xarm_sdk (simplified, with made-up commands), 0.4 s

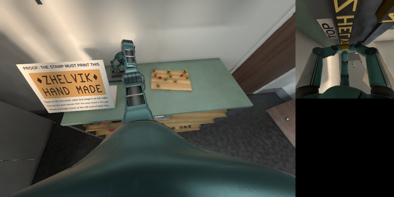R 709 183 56, -6 68 -73, -84 37 41, 13, tips 0 -19 152, 17 10 152, -6 3 147. Base. Camera 97 -7 599, 50 -5 -86, -11 -99 0
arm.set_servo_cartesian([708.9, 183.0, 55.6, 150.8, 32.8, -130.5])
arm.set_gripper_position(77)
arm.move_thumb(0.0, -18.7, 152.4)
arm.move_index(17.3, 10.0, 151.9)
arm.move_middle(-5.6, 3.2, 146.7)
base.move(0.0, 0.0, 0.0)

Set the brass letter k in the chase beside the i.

arm.set_servo_cartesian([708.9, 178.8, 47.6, 150.9, 32.8, -130.5])
arm.set_gripper_position(3)
arm.move_thumb(0.0, -9.7, 148.4)
arm.move_index(6.1, 3.9, 146.8)
arm.move_middle(-5.9, 3.3, 146.9)
